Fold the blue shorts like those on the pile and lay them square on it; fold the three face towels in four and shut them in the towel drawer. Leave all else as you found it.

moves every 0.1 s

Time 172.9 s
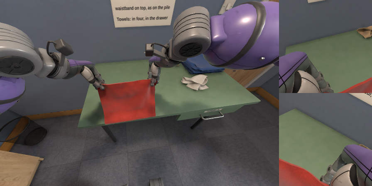C549 R514571329487599489486509599000t513538625i523548625m505550627r487547622e598527295 L464569322543590498514491401000t514463625i521449626m504451626r488453622e390556260 E491549

R498514513501500500500 L498514513501500500500
R498514513 L498514513e501504499
R498515513502500500500 L498515513502500500500
R498515513 L498515513
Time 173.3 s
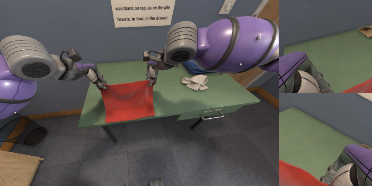C549 R513578335487599491486508599000t513538625i523548625m505550627r487547622e597530297 L463575328543590499514492401000t514463625i521449626m504451626r488453622e391559260 E491549

R498515512502500501500 L498515513502500500500
R498515512503500501500e499505501 L498514512503500501500
R498515512504500500500 L498515512503499501500
R498515512504500500500 L498515511504499501500
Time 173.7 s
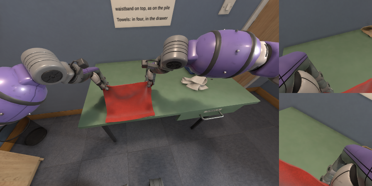C549 R512585341487599494486504599000t513538625i523548625m505550627r487547622e595534298 L462582334542591502514496401000t514463625i521449626m504451626r488453622e392562259 E491549

R499513509503500501500 L499513509504500500500
R499508506503501501500 L499509506
R500504503 L499504503501500500500
L500501501
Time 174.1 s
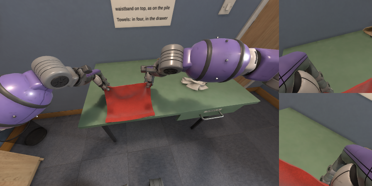C549 R512589344486599498486500599000t513538625i523548625m505550627r487547622e595536298 L462586337542591505514499401000t514463625i521449626m504451626r488453622e393565258 E491549

hold
hold
L500500500
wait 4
R500500503 L499500502
R499500505 L498500505
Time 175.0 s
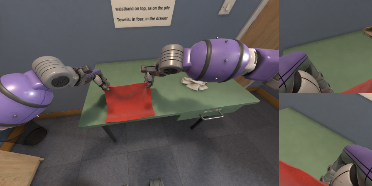C549 R512589345486599498486500599000t513538625i523548625m505550627r487547622e595536298 L461587337542591506514500401000t514463625i521449626m504451626r488453622e393565259 E491549

R498501508 L496501507
R498501510 L495501509
R499501510 L495501510
R499501510 L495500510
